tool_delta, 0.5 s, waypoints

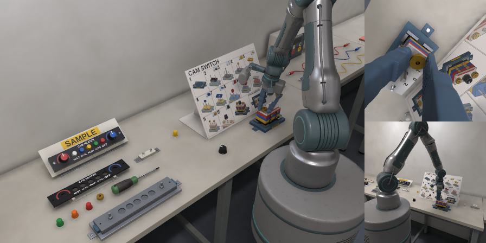R 341 863 1278, -11 99 5, -89 -12 44, 24. Base. Camera 956, 0 59 81, 100 0 0

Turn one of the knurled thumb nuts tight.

R490495500500484614494 B500500500
